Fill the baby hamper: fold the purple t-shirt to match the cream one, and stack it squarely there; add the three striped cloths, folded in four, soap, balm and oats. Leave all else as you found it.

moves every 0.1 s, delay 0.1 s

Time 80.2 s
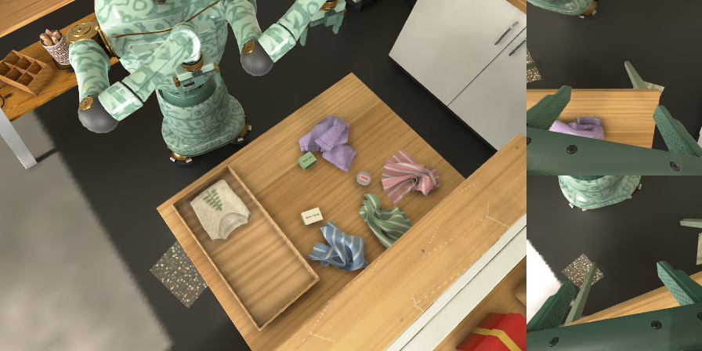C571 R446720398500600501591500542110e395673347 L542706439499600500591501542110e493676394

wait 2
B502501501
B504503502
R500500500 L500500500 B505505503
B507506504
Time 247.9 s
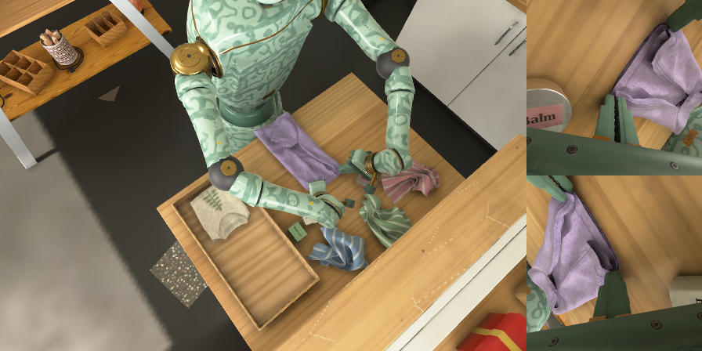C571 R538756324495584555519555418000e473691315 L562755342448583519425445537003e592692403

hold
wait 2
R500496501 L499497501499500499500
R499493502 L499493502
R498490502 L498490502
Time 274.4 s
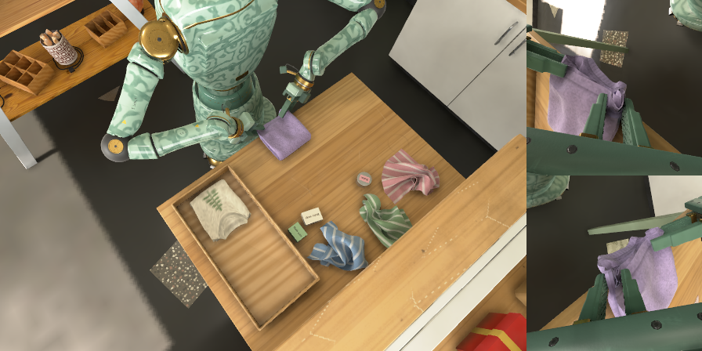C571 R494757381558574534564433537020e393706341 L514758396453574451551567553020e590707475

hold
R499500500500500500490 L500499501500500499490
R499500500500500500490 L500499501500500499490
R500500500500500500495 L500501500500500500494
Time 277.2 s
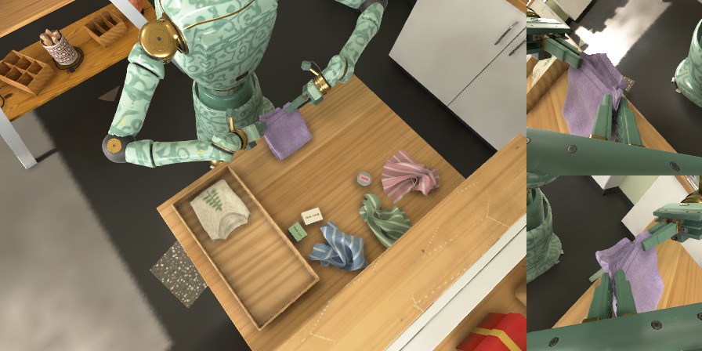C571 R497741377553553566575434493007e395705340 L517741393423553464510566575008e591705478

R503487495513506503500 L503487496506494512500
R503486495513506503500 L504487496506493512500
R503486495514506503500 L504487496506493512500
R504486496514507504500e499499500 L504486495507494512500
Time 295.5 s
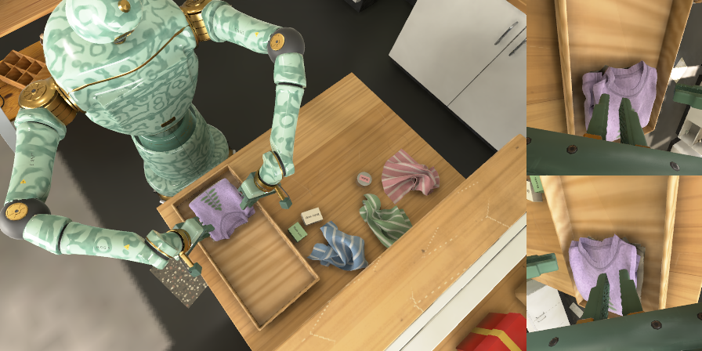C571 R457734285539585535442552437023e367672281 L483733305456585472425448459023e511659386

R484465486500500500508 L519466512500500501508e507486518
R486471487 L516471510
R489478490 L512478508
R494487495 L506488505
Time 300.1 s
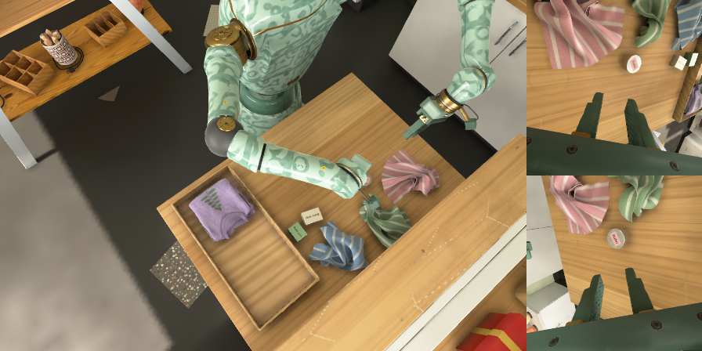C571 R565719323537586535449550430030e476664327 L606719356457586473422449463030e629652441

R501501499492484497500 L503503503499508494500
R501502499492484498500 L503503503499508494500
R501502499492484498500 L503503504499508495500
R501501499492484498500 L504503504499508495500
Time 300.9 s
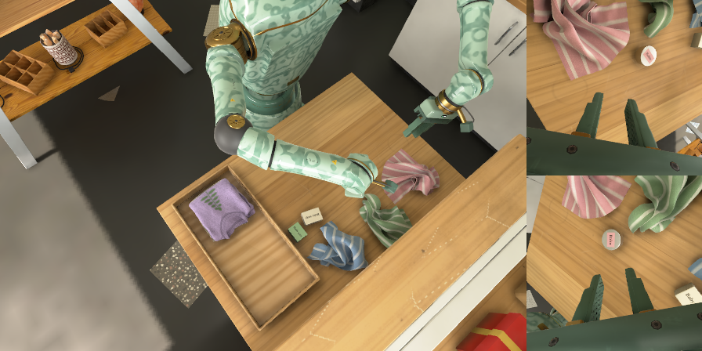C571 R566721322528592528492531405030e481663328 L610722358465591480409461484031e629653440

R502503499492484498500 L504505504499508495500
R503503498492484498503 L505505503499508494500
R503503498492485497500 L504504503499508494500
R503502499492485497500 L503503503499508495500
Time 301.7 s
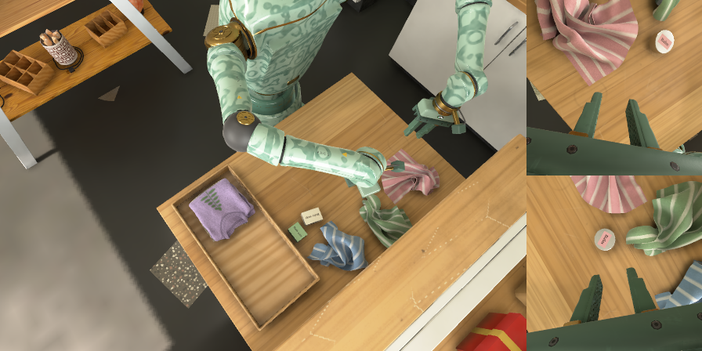C571 R569723320524596517539507408033e486661329 L613726361475595484403476508033e628652439

R504503498492484497500 L502504502499508494500
R504503498492484498500 L502504501499508495500e502505500
R504502499493485499500 L501504501499508496500
R505503498494486500500e509496503 L501505501500507497500
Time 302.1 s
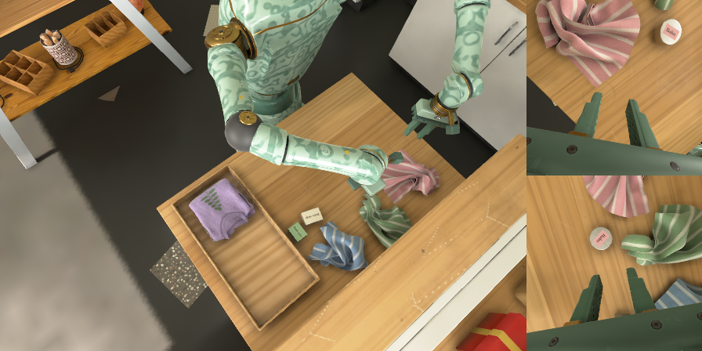C571 R571724319524596512560495420033e487662329 L614728361480597485403484520033e628653439

R507502498494486500500e512496504 L501503500500506497500
R507503499494486501500 L500504501501506497500
R508505499495486501500 L501506500501507497500
R509506499495486501500 L501506500500507497500
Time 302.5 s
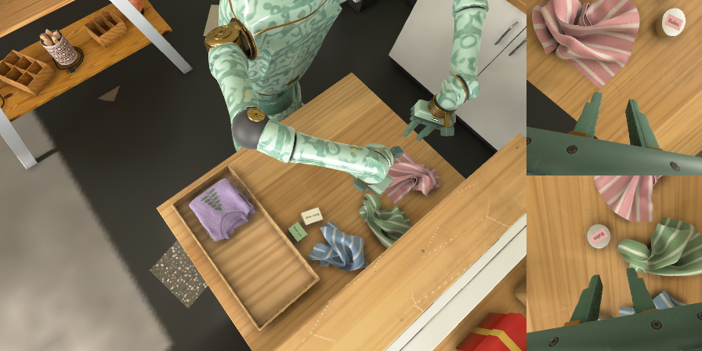C571 R574726318521597508577488437033e493661331 L615730361484598488406488531033e627654437

R510505499494486501500 L500505501500507497500
R511505499494486500500 L500505501501506497500
R512506499495485500500 L501506500501506498500
R512506498495485501500 L501506500500507498500
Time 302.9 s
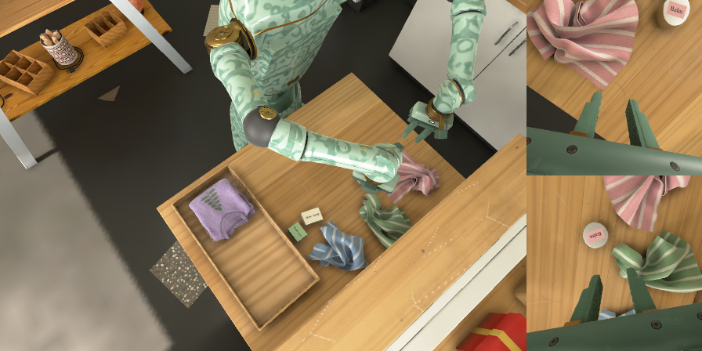C571 R578728318519598505587485454033e498662332 L615733361486599490408492539033e627654436

R512506499494486501500 L501506500500507497500
R513506500494486500500 L501506501500506497500
R513506499494486500500 L501506500501506497500
R513506499494486501500 L501506500501506497500
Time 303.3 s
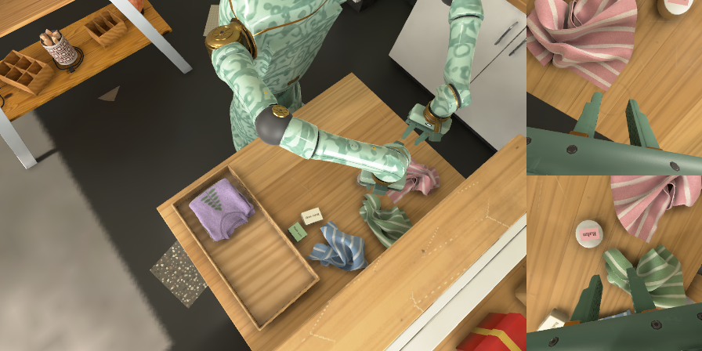C571 R584732317517599501596483478033e506665336 L616736361489599491413495549033e626656434

R513506499495486501500 L501505500500507497500
R514506500495486501500 L500505500500507497500
R514506499494486500500 L500505500501506497500
R513505499494485500500 L501506500501506497500e500506498
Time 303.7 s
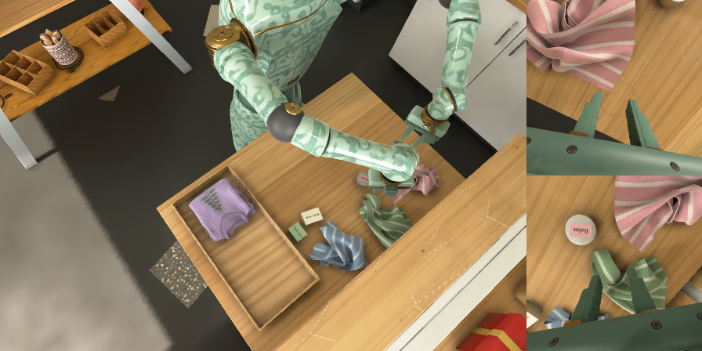C571 R589735317516599497599484497033e512667338 L616738361493599493418498557033e625657432

R512505499494485501500 L501505500500507498500e502508498
R512505499494486501500 L501505500500507498500e502507500
R512505499495486500500 L501505500500506497500
R511504499495486500500 L500504500500506497500
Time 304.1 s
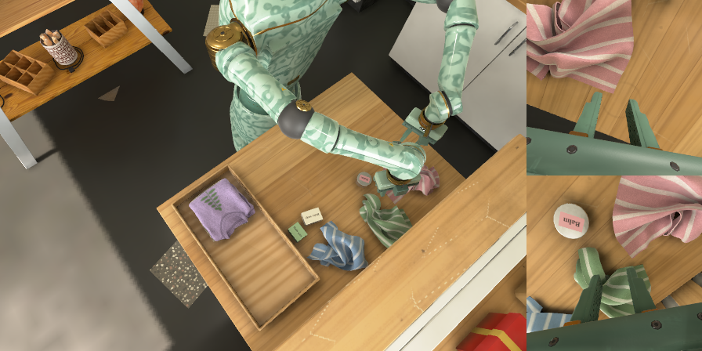C571 R595737316516598492597486520033e518670342 L617741361495600494424500564033e625659431

R510505500494486501500 L500504501501507497500
R510504500494485501500 L501503500501507497500
R509503499495485500500 L501503500500507497500
R507502499495486500500 L500503500500506497500
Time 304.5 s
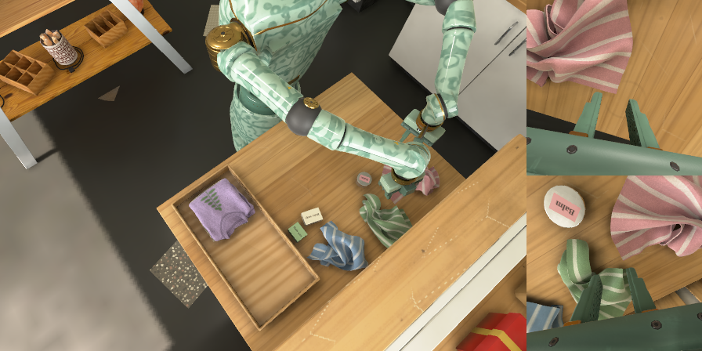C571 R600739316517598488590490542033e523673346 L617743360499600495430503572033e625660430

R506502499494486501500 L500502501501506497500
R505501500494487501500 L500501501501506498500
R503500500497492500500 L501500500500504499500
R500499500499497500500
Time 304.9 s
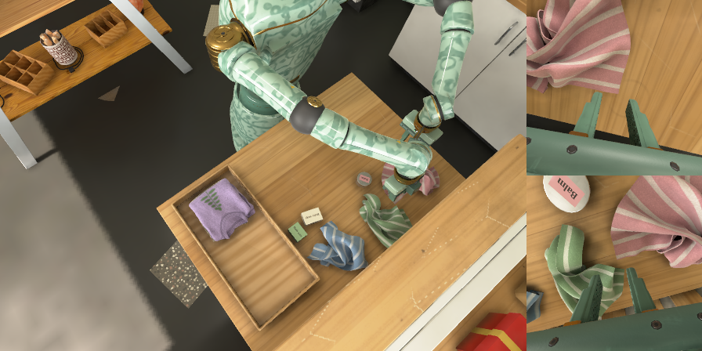C571 R602741315518597484580495560033e525674347 L617744360503600496437505578033e624660429

hold
L499499501
R500500501 L499500501
R502507501500502499500 L499504501500501500500
R504514502500503499497 L499510501500501500497
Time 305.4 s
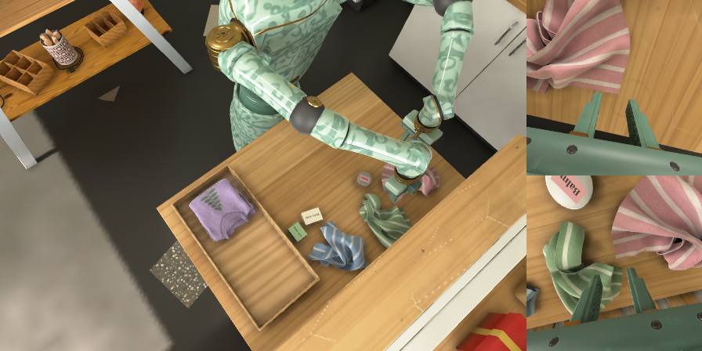C571 R603741315519597484578495562033e525674347 L618744360503600496438505579033e624660429

R505520502500503499500 L499514501500501499500
R505523502500503498500 L498516500500502499496
R504522502500503498500 L498516500
R504519501500503499500 L499514501500501500500
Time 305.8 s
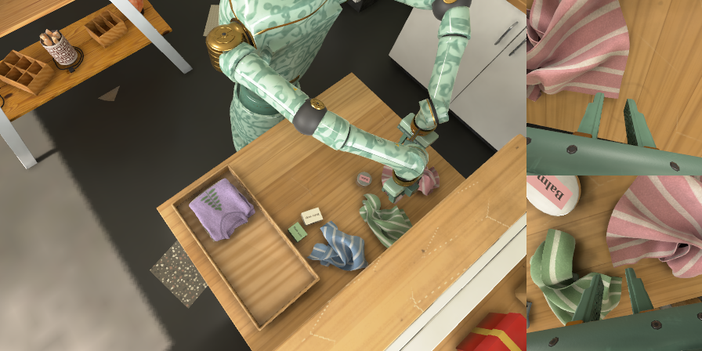C571 R605749316520597484581494559030e527680349 L617750361504600496440505580028e624663428

R503514501 L499511501e503512500
R500510501499501500497 L499508501e504512501
R499506500 L500506500
R500504500 L500505500
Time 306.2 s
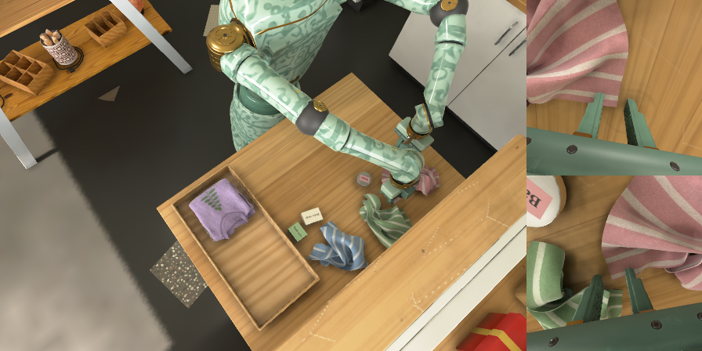C571 R606756316520596483582493556027e529685352 L617756361503600496441505580028e625668427

R500502501
hold
hold
hold
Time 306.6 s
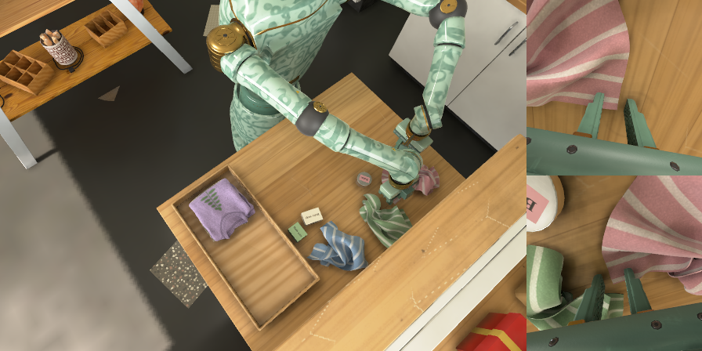C571 R606757316520596482582493556027e529686352 L617757360503600496441505580028e625669427

hold
R500500500
L500500501
R500501500 L500501501
hold
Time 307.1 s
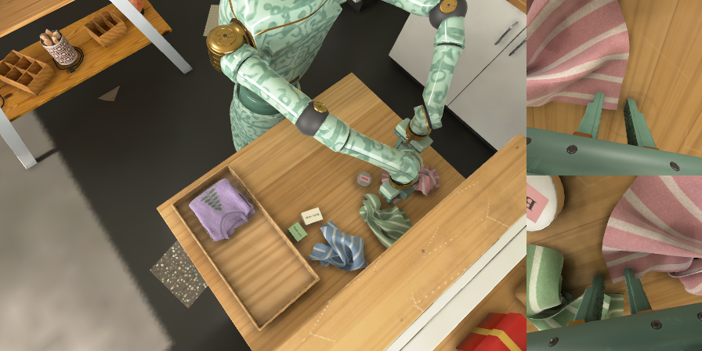C571 R606757316520596483582493556027e529686352 L617757360503600496441505580028e625669427

R500500500 L499501500
R500500500500500499496 L499501500500500500495
R501501501 L500502499
R502502501500500500495 L501501498500501500492
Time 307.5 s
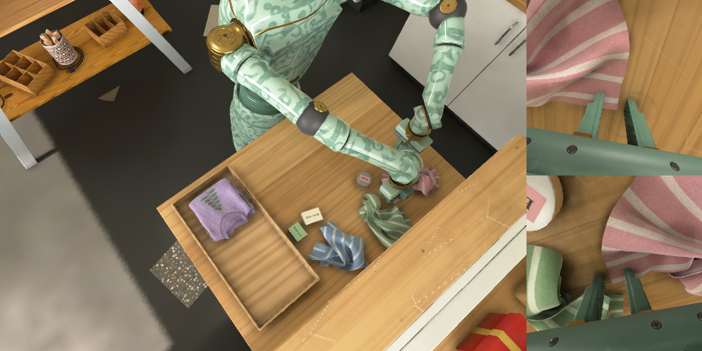C571 R606758316520596482582493556023e530687353 L617757361503600496441505580026e625670427

R502501502 L501501498
R502501502500499500494 L502501498500500500495
R503501502 L502501497
R503501502500500500493 L502500498500500500493
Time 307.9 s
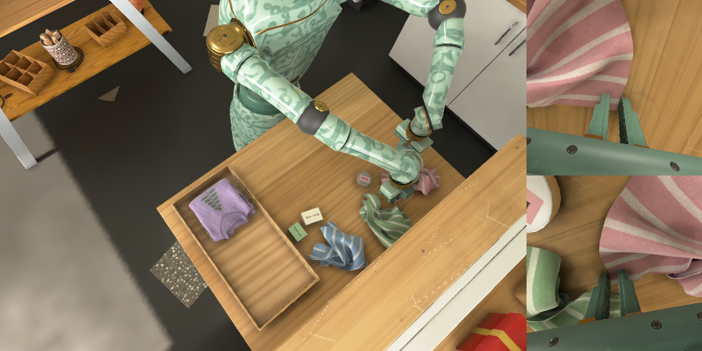C571 R606758317520596482582493557013e530687354 L617758360503600496441505581014e624670427

R503501502500500500494 L502500498500500500493
R502501502500500500495 L503501498
R501501502
hold
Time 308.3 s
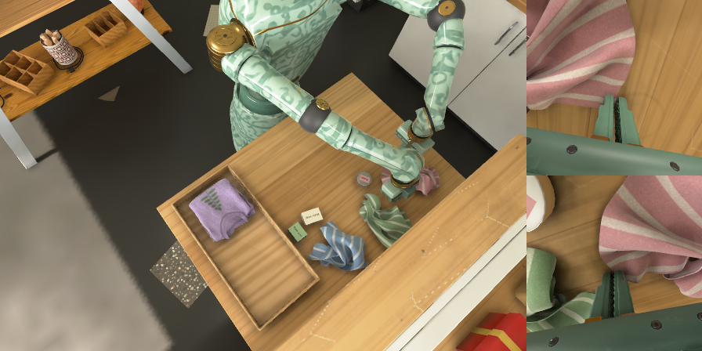C571 R608758317520596482582493557000e532688355 L618757359503600496441505581005e624671426

L500500500
hold
L500500500500500499495
hold
hold
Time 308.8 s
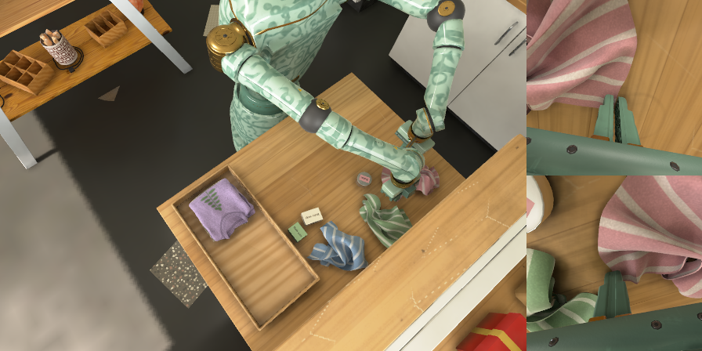C571 R608758317520596482582493557000e532688355 L618757359503600496441505581005e624671426

hold
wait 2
R500497500499500502500 L500497500502501502500
R500494501498501504512 L501494500504503504512
R502491502498501503500 L502493498
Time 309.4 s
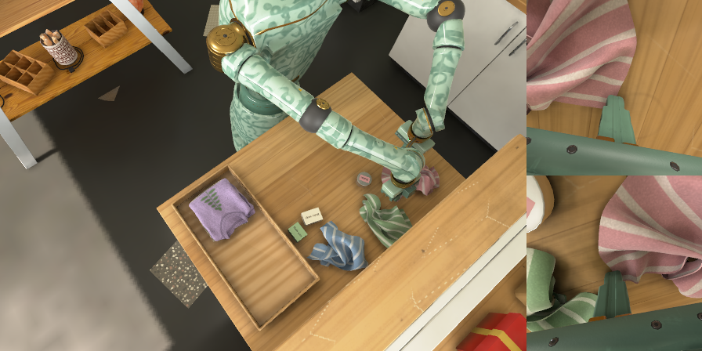C571 R608757317518597482582495557000e534688358 L618757359502600498442502582000e623671425

R503491504499500502523 L503493497501501501512
R504493504 L503494496
R504495505 L504496496
hold
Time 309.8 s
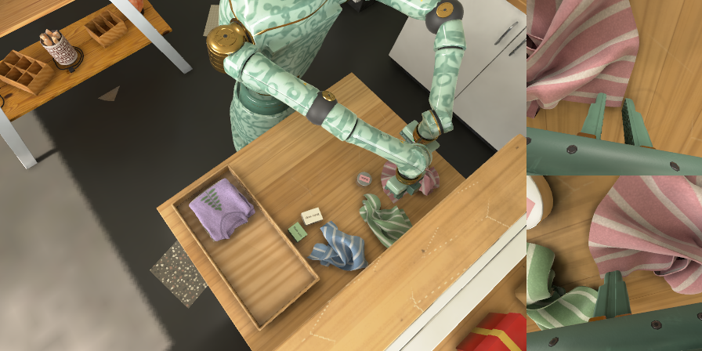C571 R609754319516597481583498556008e538689364 L620754357500600500444500583023e622671424

R501498501 L500499499
R500499500
Re497499498
hold
